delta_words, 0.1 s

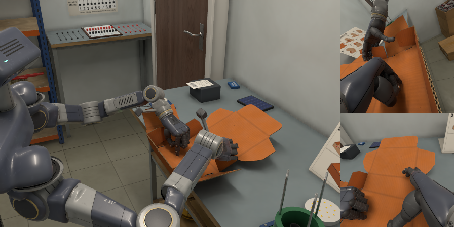R 129 658 967, -35 70 62, 91 10 41, 96, tips 15 -36 106, 21 130 107, 4 130 108, -13 131 104, -31 125 84. L 24 712 1035, 12 97 -20, -66 23 72, 0, tips 21 -44 80, 17 -49 125, 7 -43 74, -10 -40 66, -22 -38 60. Base. Camera 727, 0 47 88, 100 0 0

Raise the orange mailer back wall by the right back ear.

R left 17 up 8 near 8 tipright 1t500500500i500500500m500500500r500499500l500499500 L left 1 down 11 away 1 tipaway 1 tipleft 1t500500500i500503499m500500500r500500500l500500500 B500500500
